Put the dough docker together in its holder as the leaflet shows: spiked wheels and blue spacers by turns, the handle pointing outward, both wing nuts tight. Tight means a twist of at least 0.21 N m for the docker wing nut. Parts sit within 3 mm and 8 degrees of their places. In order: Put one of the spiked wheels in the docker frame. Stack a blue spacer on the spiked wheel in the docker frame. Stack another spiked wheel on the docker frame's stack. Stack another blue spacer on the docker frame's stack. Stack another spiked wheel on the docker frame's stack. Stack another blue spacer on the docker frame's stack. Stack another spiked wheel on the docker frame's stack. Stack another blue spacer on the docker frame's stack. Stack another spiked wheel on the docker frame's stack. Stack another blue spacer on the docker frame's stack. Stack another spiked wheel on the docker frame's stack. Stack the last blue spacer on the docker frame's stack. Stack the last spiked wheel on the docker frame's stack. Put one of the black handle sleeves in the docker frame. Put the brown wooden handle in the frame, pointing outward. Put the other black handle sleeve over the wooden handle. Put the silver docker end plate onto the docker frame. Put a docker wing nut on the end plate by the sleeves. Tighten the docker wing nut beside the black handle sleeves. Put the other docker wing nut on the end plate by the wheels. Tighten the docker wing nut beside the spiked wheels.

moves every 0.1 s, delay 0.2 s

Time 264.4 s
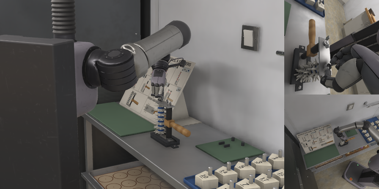C515 R524611639501600504468504405008t514525590i515554592m505536562r491534555e533544592

R499499501499579500500
R500499501499571501500e534505454
R499495501500529501500
R498493500500481501500
R497491500500444500500i499499500
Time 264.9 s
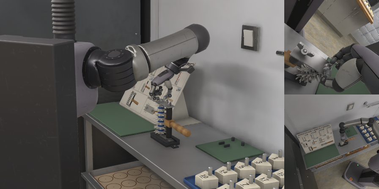C515 R524611639504600501402504482008t515525590i515554592m505536562r491534555e546545577

R497490500500428500500
R498490499499423500500i500500499
R499490498499421500500i500500499
R498493497499420499500e472484523
R498495498499420499500e475474513
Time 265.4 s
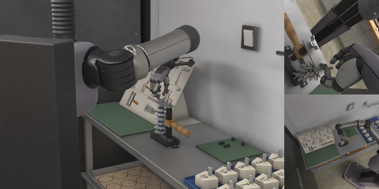C515 R524608639502600504443504418008t515525590i515554591m505536562r491534555e540547586

R499497498499420499500i500500501e482472505
R500498498499421499500
R501499498499421499500
R501499498500422499500
R500499499500422499500
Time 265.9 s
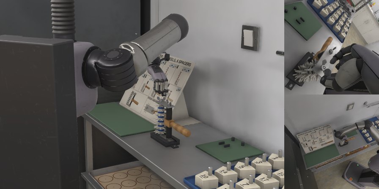C515 R524607639498600504550504413008t515525590i515554592m505536562r491534555e532539591

R500499499500422500500
R499502500499421500500
R499505500500425500500
R499505499500446499500
R498503499500470499500
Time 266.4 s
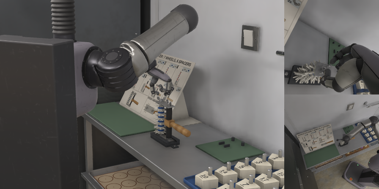C515 R524607638496600500600504507008t515525590i515554592m505536562r491534555e538531580

hold
hold
hold
hold
R500504500500525500500
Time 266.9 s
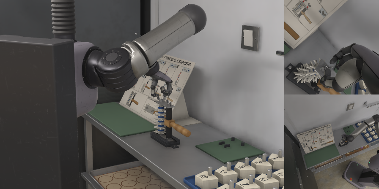C515 R524609638497600498591503542008t515525590i515554592m505536562r491534555e543530573

R499508500500550500500
R497508500500570500500
R496505500500576500500
R497502500500578499500
R497500500500579499500i500500499
